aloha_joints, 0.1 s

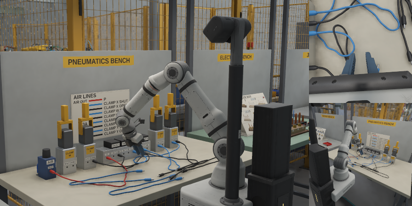R joints -21 33 102 -33 60 130, 564 77 85, 1 -50 -86, -100 -3 0, 24. Torso joints 479. Base. Camera -955 1321 633, 74 -65 -15, -66 -75 0
[-0.361, 0.574, 1.789, -0.580, 1.051, 2.267, 0.22, 0.479, 0.000, 0.000, 0.000]

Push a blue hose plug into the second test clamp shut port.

[-0.403, 0.610, 1.732, -0.487, 1.150, 2.396, 0.22, 0.479, 0.000, 0.000, 0.000]
